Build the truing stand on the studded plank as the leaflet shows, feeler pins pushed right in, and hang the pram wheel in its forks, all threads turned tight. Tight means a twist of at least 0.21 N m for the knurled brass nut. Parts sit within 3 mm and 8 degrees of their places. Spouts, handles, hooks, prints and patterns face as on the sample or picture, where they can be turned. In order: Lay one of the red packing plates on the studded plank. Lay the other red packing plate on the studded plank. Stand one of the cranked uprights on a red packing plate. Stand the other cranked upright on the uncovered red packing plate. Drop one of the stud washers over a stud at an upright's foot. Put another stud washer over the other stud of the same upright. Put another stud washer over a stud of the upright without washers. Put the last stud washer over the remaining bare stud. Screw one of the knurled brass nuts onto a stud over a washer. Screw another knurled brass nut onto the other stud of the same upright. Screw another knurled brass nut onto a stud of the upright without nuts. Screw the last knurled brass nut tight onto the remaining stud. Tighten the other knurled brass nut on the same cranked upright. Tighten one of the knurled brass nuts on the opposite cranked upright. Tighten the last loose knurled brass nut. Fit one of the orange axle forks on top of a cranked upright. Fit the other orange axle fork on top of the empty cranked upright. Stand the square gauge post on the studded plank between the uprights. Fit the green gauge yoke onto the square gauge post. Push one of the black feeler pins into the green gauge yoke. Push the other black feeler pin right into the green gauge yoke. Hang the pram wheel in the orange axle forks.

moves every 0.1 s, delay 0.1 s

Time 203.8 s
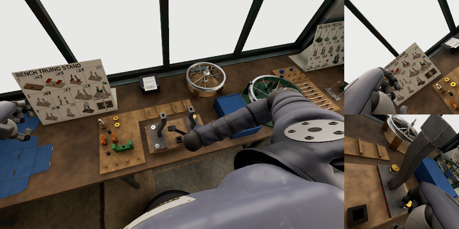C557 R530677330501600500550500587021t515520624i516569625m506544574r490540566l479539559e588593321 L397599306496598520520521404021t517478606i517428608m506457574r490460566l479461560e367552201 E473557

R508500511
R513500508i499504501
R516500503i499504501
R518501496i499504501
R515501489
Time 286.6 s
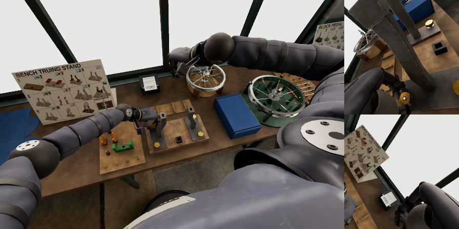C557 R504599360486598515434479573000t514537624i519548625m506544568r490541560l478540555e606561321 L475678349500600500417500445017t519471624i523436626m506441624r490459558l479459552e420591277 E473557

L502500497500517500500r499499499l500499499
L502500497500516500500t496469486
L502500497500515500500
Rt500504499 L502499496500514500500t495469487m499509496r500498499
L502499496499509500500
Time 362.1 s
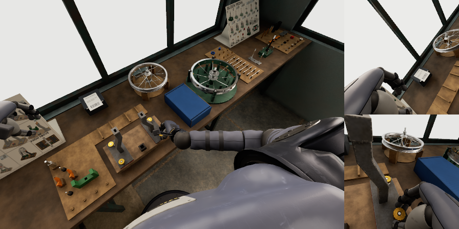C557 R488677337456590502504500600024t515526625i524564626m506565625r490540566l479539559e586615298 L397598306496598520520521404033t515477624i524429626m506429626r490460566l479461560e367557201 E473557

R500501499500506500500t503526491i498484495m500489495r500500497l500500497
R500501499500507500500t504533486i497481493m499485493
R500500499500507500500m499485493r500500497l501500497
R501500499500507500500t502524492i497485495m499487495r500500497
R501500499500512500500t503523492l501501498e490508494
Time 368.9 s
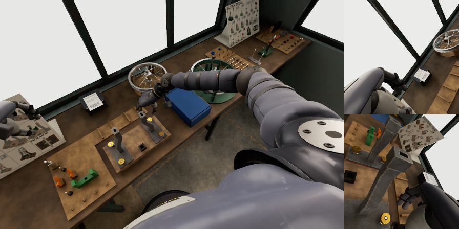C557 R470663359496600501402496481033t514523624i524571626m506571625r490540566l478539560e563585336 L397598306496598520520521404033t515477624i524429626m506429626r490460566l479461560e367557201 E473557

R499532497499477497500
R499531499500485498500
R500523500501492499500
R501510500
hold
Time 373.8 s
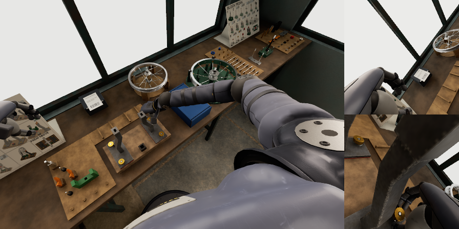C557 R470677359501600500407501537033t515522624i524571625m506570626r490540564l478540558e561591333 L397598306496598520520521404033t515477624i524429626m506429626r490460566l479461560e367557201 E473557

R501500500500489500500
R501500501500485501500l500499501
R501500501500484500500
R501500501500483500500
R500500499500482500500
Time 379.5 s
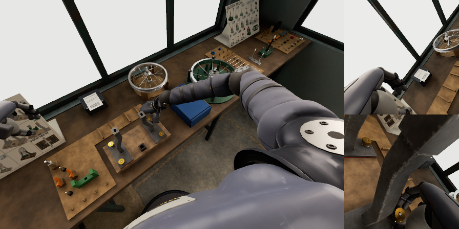C557 R470677358501600500403501525033t515523624i524571625m506571626r490541566l478540559e557584337 L397598306496598520520521404033t515477624i524429626m506429626r490460566l479461560e367557201 E473557

R501500500500485500500l501500500
R500500500500484500500
R500500499500483500500
R500500499500483500500
R500500500500483500500
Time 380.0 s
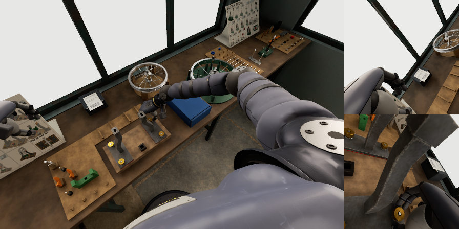C557 R470677359501600501400501497033t515523624i524571625m506571626r490541566l479539559e555586336 L397598306496598520520521404033t515477624i524429626m506429626r490460566l479461560e367557201 E473557

R500500500500483501500
R500499500500484501500
R500500499500485500500e487502499
R500500500500485500500
R500500500500486500500
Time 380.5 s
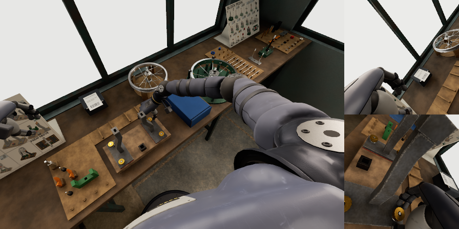C557 R470677358500600500405500468033t515523624i524571625m506571626r490541566l479539559e551590334 L397598306496598520520521404033t515477624i524429626m506429626r490460566l479461560e367557201 E473557

R500500500500488499500
R500499501500493500500
hold
R501501500
hold
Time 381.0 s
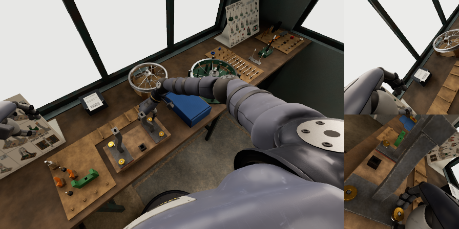C557 R470677359500600500412500452033t515523624i524571625m506571626r490541566l479539559e546591334 L397599306496598520520521404033t515477624i524429626m506429626r490460566l479461560e367557201 E473557

hold
hold
R500500500501500499500t500505500i500497500m500494499
R500500499
R500500499500501499500i500497500m500494499
Rt500499500i500497500m500495500
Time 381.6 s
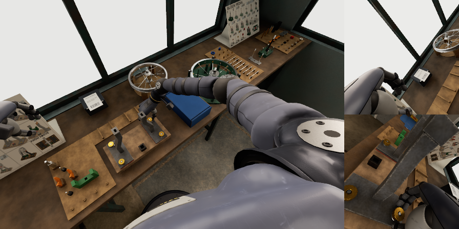C557 R470678359500600501412501452027t515526624i524568625m506567625r490541566l479539559e546591334 L397599306496598520520521404033t515477624i524429626m506429626r490460566l479461560e367557201 E473557

Ri500497500
R500500500500501500500i500497500m500501500
R500500500500506500500i500497501
R501500500500511500500i500496500
R501500500500514501500i500495500
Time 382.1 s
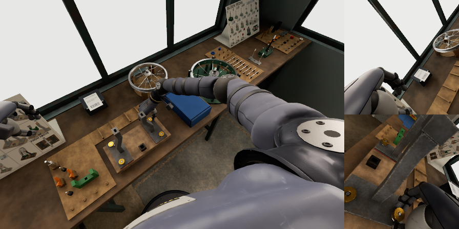C557 R470678358501600500410501456025t514525624i524564625m506565625r490541566l479539559e547591334 L397599306496598520520521404033t515477624i524429626m506429626r490460566l479461560e367557201 E473557

R501500500500516501500t501501500i500498500
R500500500500518500500t501513497i499494498m500495498r500500498l500500499e512492505
R500500501500519499500t503525492i498488495m500489495r500500497l500500497
R500500501501519500500t503528490i497486495m500487495
R500499501501519500500t503521493i498490496m500490496r500500497l501500497
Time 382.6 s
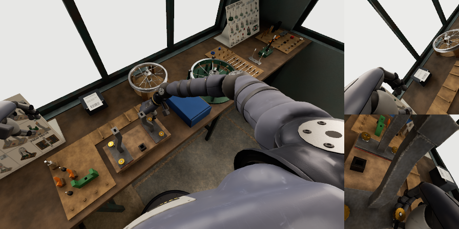C557 R470678358501600500401501485019t514528624i524561625m506564624r490541565l479539558e554588336 L397598306496598520520521404033t515477624i524429626m506429626r490460566l479461560e367557201 E473557

R500499501500519500500t504522493i497489496m499489496r500500497
R500500502500519500500t505525491i497487495m499487495l501501498
R500499501500518500500t506528489i497486495m499486494r499500497l500500498
R500499501500517500500t507530488i497485494m500485494l500500498e505501499
R500500501499516500500r500500497l500500498
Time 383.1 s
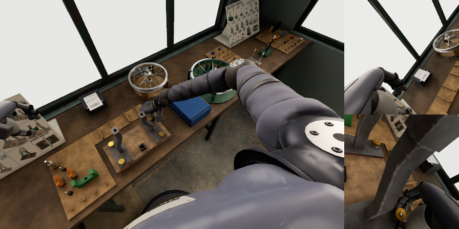C557 R470678358501600500402501518018t512529623i524560625m506564624r490540561l479540554e554580339 L397598306496598520520521404033t515477624i524429626m506429626r490460566l479461560e367557201 E473557

R500499502500515500500r500501497l500501498
R501499502501509500500
R501499502500504500500
hold
Rt510530488m499484493r500501499l500501499
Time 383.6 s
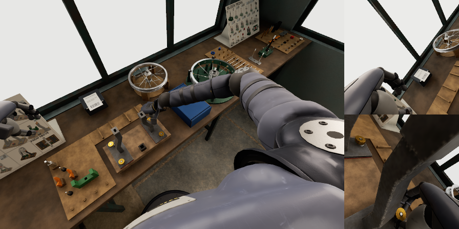C557 R470678358501600500407501536017t512530623i525560625m507564625r490541557l479541552e558586336 L397598306496598520520521404033t515477624i524429626m506429626r490460566l479461560e367557201 E473557

Rt508523492i497489496m499488495
Rt503508498i499496499m500496499l500500501
Rt499499500i500501500m500501500r500499501l500499501
Rt500498500i500502500m500502500
Rt500497500i500503500m500503500
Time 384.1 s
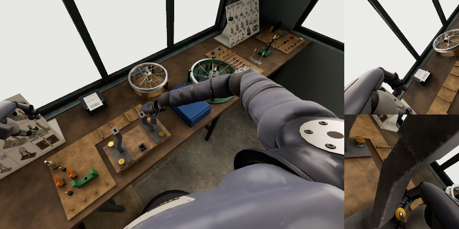C557 R470678358501600499407501537020t512528624i525561625m506565625r490542557l478541552e558586336 L397598306496598520520521404033t515477624i524429626m506429626r490460566l479461560e367557201 E473557

Rt500497500i500503500m500504500
Rt502495500i500508500m500504500r500500502l501499503
Rt502497501i499508500r500499506
Rt503498501i498505500
Rr500500503l500500502
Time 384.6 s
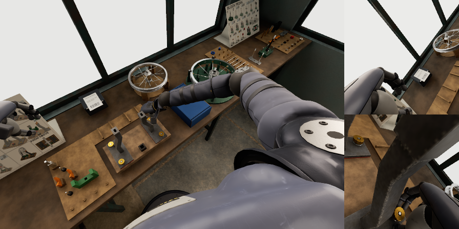C557 R470677359501600500407501537032t513523624i525570625m506570625r490540560l479539554e558586336 L397598306496598520520521404033t515477624i524429626m506429626r490460566l479461560e367557201 E473557

Rr500500502
Ri500499500r500500502l500500502
R500500499500499500500t500501500r500500502
R500500500501496500500r500500502l500500502
R500500501501492501500
R500500501500488501500l500500502
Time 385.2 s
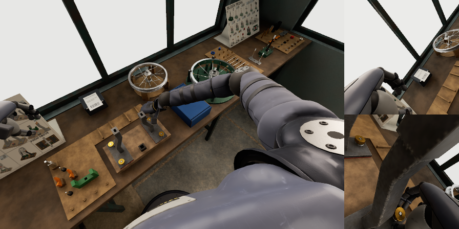C557 R470677358501600500406501535033t515523625i524571625m506570625r490540565l478539557e558585337 L397598306496598520520521404033t515477624i524429626m506429626r490460566l479461560e367557201 E473557

R501500501500487500500
R500499501500487500500
R500500500500487500500
R500499500500487500500
R501500499500486500500
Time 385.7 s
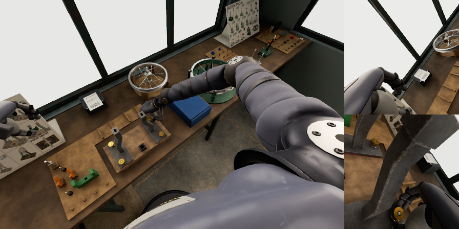C557 R470677359501600501401500513033t515523625i524571625m506570625r490540566l478539559e553579340 L397598306496598520520521404033t515477624i524429626m506429626r490460566l479461560e367557201 E473557

R501500500500485500500
R500500500500485500500
R499500499500485501500
R500500499500485501500
R500500500500485500500
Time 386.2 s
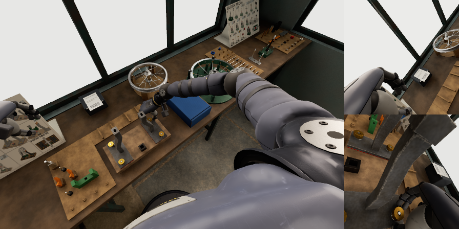C557 R470677359500600500401500486033t515523625i524571625m506570625r490540566l478539559e554587336 L397598306496598520520521404033t515477624i524429626m506429626r490460566l479461560e367557201 E473557

R500500500500486500500
R500500500500487500500
R500500500500488500500
R500500500500488500500
R500500500500489500500
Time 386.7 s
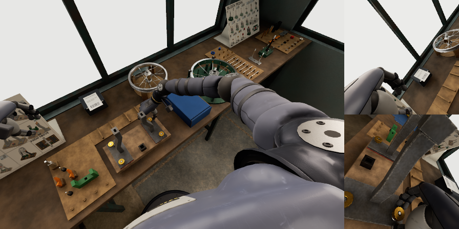C557 R470677359499600500407500462033t515523625i524571625m506570625r490540566l478539559e549590334 L397598306496598520520521404033t515477624i524429626m506429626r490460566l479461560e367557201 E473557

hold
R500499500
hold
hold
R500500499500499499500t500505500i500496500m500496500
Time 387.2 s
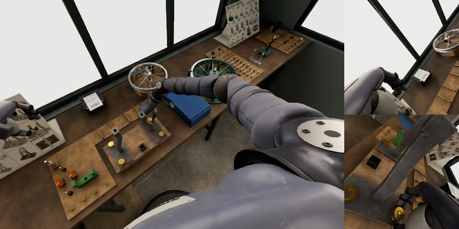C557 R470677359499600500412500453033t515523625i524571625m506570625r490540566l478539559e547591334 L397598306496598520520521404033t515477624i524429626m506429626r490460566l479461560e367557201 E473557

Rt500506500i500495500m500495500
R500500499t500506500i500495500m500495500
Rt500502500i500495500m500495500
Rt500500499i500495500m500495500
R500501499500501499500t501506498i500497499m500498499
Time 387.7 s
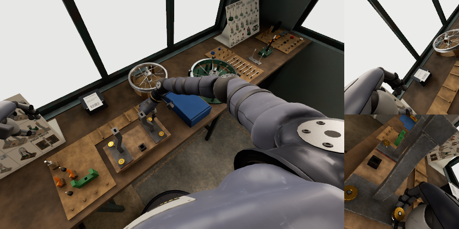C557 R470677359500600500412500452023t515528625i524565626m506565625r490540566l478539559e546591334 L397598306496598520520521404033t515477624i524429626m506429626r490460566l479461560e367557201 E473557

R500501500500505499500t502520494i499492497m500493496r500501498l501500498
R501500500500510500500t504532488i498487495m499488494r500500497
R501500499500513501500t504534486i497485495m499486494l501500497e513495503
R500500499500514500500r500500497
R499499500500515500500t507532487i497484495r500500497l500500498
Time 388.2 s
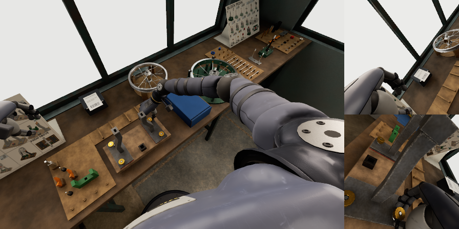C557 R471678358501600500407501464018t513530624i524564625m506563624r490540563l479539557e550590335 L397598306496598520520521404033t515477624i524429626m506429626r490460566l479461560e367557201 E473557

R499499500500515500500m499485494r500500497l500500498
R499500501501516500500t510532486m499485493r500500497l500501498
R500500501501517500500
R500500501500517500500t512533486r500501497l500501498
R500500501500517500500
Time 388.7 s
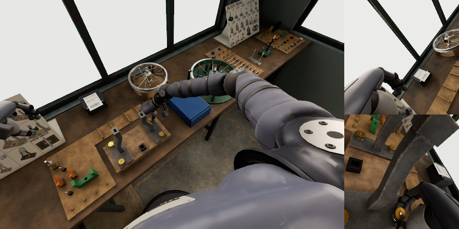C557 R470678358501600500400501491017t509531623i524562625m505563625r491540559l479540554e554586337 L397598306496598520520521404033t515477624i524429626m506429626r490460566l479461560e367557201 E473557

R500500501500517500500
R500500501500517500500t514532486i497486494r499501499l500501498
R500500501500516500500e497489505
R500500500499515500500
R500499500499515500500t516533486r500502499
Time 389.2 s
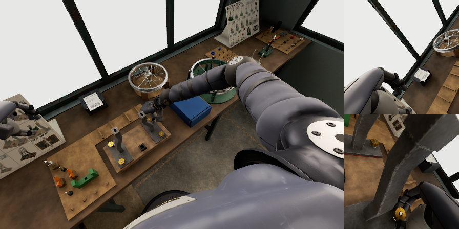C557 R471678358501600500402501520017t509531623i524562625m505564625r490541557l478542551e554579340 L397598306496598520520521404033t515477624i524429626m506429626r490460566l479461560e367557201 E473557

R500499501500514500500
hold
R500499501500504500500
Rt518533486i497485495m500484493
hold
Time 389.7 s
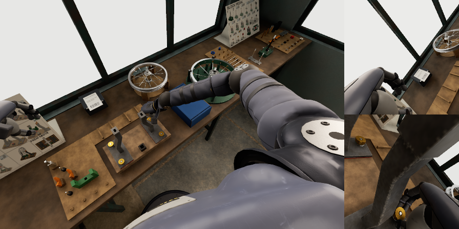C557 R470677358501600500407501536017t508531623i524562625m505564625r490543556l478542551e558584337 L397598306496598520520521404033t515477624i524429626m506429626r490460566l479461560e367557201 E473557

Rt514525491i498488496m500488495
Rt505509498i499496498m499496498
Rt499499500i500501500m499501500
R500500500t500498500i500502500m499502500
Rt500497500i500503500m500503500
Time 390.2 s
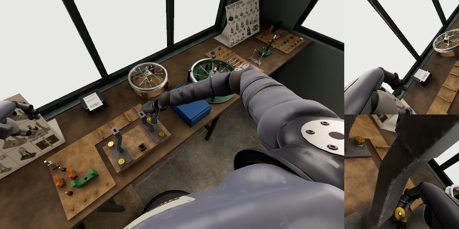C557 R470677358501600499407501536021t508529624i524564625m505565625r490543556l478542551e558584337 L397598306496598520520521404033t515477624i524429626m506429626r490460566l479461560e367557201 E473557

Rt501497500i500504500m500504500
Rt504493500i500506500m500505500r500498504l500499504
Rt505495500i500504500m501503500r500499503l500499503
Rt505497500r500498507l501498505
Rr500500504l500500503
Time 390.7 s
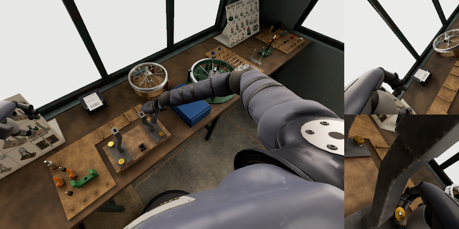C557 R470677358501600499407501537033t512522624i524570625m506571625r490542559l478541554e558584337 L397598306496598520520521404033t515477624i524429626m506429626r490460566l479461560e367557201 E473557

Rr500500504l500500503
Rt501501500r500500502l500500503
Rr500500502l500500502
R500500500500496500500
R499499499501491500500r500499501l501499501
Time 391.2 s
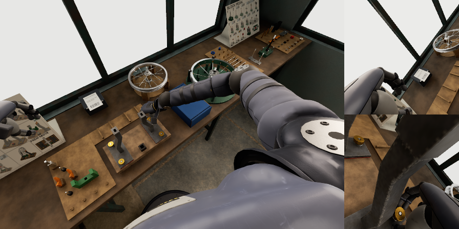C557 R470677358501600499407501536033t514523624i524570625m506571625r490541565l478540558e558585337 L397598306496598520520521404033t515477624i524429626m506429626r490460566l479461560e367557201 E473557

R499499500501488500500r500499501
R500500500500488500500e485482508
R500499501500488500500e491491504
R500499501500487500500
R500500499500486500500
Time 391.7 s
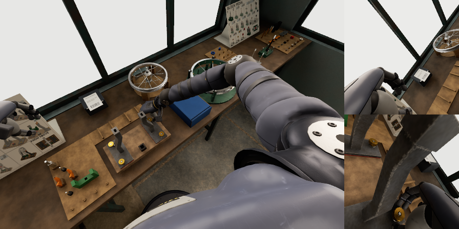C557 R470677359501600501401501516032t514523624i524570625m506571625r490540566l479539559e553578340 L397598306496598520520521404033t515477624i524429626m506429626r490460566l479461560e367557201 E473557

R501500500500486500500
R501500500500485500500
R500500500500485500500
R500500499500485500500
R500500499500485500500
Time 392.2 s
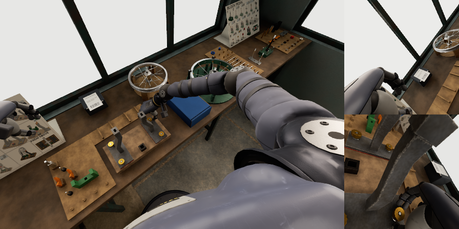C557 R470677359501600500401501489032t514523624i524570625m506571625r490540566l479539559e554585337 L397598306496598520520521404033t515477624i524429626m506429626r490460566l479461560e367557201 E473557

R500500500500486500500
R500500500500487500500
R500500500500487500500
R500500500500487500500
R500500500500488500500
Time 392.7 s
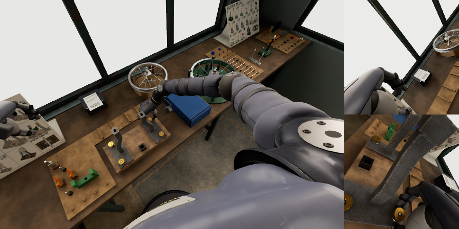C557 R470677358500600500406500465032t514523624i524570625m506571625r490540566l479539559e550589335 L397598306496598520520521404033t515477624i524429626m506429626r490460566l479461560e367557201 E473557

R500500500500490500500e489499500
R500500500500494500500
hold
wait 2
Rt501503500i500496500m500496500
R500500500499499500500
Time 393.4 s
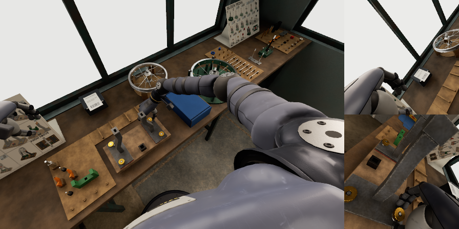C557 R470678358500600500411500454032t514523624i524570625m506571625r490540566l479539559e546590335 L397599306496598520520521404033t515477624i524429626m506429626r490460566l479461560e367557201 E473557

Ri500496500m500496500
Rt500503500i500496500m500496500
Ri500496500m500496500
Rt500498500i500496500m500496500
R500500500500503500500i500496500m500501500
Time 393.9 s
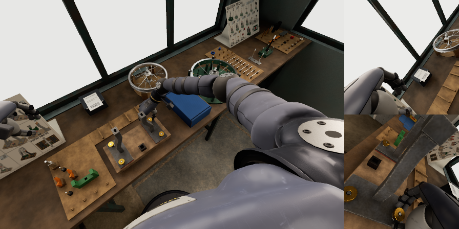C557 R470678358500600499412500453023t515526624i524564625m506564625r490540566l479539559e546590335 L397599306496598520520521404033t515477624i524429626m506429626r490460566l479461560e367557201 E473557

R500500500500507500500t500501500i499500500m500499500
R501500500500510500500t501513498i499496499m500495498r500500499l500500499
R501500500501510500500t502522494i498491497m499490496r500500497l500500497
R501500500501510500500t502521494m499490496l501500497
R500499500500511500500t503520493i498490496m499488495r500500497
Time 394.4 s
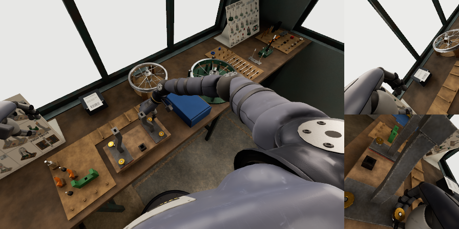C557 R470678358500600500407500464019t515528624i524562625m506564625r490540564l479539558e549590335 L397599306496598520520521404033t515477624i524429626m506429626r490460566l479461560e367557201 E473557

R500499501500511500500t504523492i498489496m500487494r500500497l501501498
R500500501500511500500t505527490i498488495m500485493l500500498
R500499501500512500500t506530488i498486494m499483492r500500497l500500498
R500499501500513500500t507530488i498487495l500500498e505491505
R500499502500513500500r500501497l500501498
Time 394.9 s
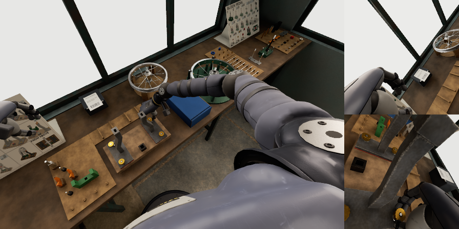C557 R470678358500600500401500483018t512529623i524560624m507564625r490540560l479539554e554588336 L397598306496598520520521404033t515477624i524429626m506429626r490460566l479461560e367557201 E473557

R500499501500512500500t509529488l500501498
R500499501500512500500
R500499501500512500500t511528489r499501499l500501499
R500499502501513500500
R500499502501513500500t514528489i496487495r499501499l500501499
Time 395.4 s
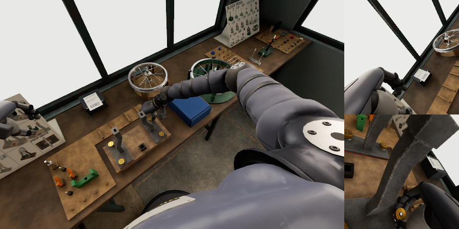C557 R470677358500600499400500505016t509530623i525560624m505563625r490541557l479541552e555582338 L397598306496598520520521404033t515477624i524429626m506429626r490460566l479461560e367557201 E473557

R500499502500512500500e494488505
R500499502500511500500
R500500502500511500500t516529488r500501499
R500500503500512500500
R500499503500512500500
